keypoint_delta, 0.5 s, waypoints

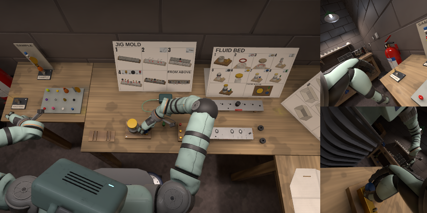R -80 1126 320, -19 98 -10, -86 -21 -46, 23, tips 13 20 105, 20 55 105, 6 56 106. L -655 1001 355, -26 87 42, 92 35 -15, 72, tips 13 3 105, 19 -82 106, 5 -82 105. Base. Camera 1187, 0 93 38, 100 0 0

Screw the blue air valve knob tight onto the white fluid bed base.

R499502477483495515513503573t503527490i498489496m499489495 L501499500t500500500i500500500m500500500 B500500500
